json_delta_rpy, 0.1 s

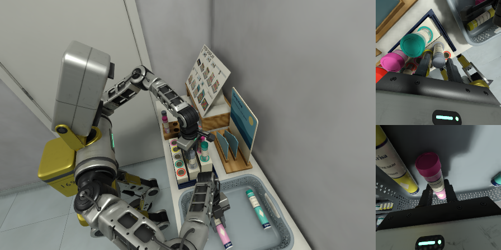R 388 -376 43, -1 -53 -85, 100 -1 0, 28. L 395 -116 197, 0 -1 -100, -86 -52 1, 41. Base. Camera 257 -520 791, 23 67 -70, 92 -39 -8

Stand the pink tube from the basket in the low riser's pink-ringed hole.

{"right": {"position": {"x": 0.0, "y": 2.2, "z": 20.5}, "rotation": {"roll": 0.6, "pitch": -1.0, "yaw": -0.5}, "grip": 0.00}, "left": {"position": {"x": -0.2, "y": 1.3, "z": 11.2}}}
